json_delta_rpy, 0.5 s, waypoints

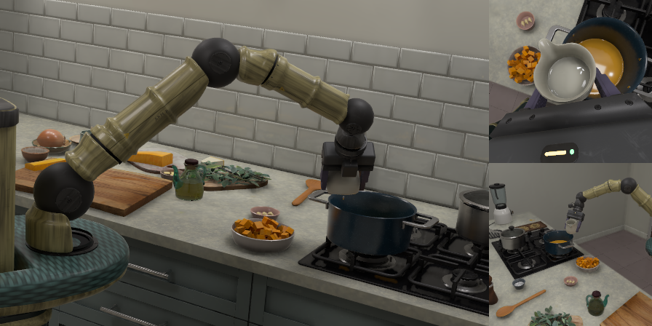R 692 -98 1096, 36 45 -82, 84 -54 8, 77. Camera -531 -1431 1595, 56 79 -25, 83 -56 9

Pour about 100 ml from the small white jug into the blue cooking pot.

{"arm": {"position": {"x": 57.8, "y": -81.4, "z": -3.8}, "rotation": {"roll": -14.1, "pitch": 1.5, "yaw": -4.7}, "grip": 0.61}}
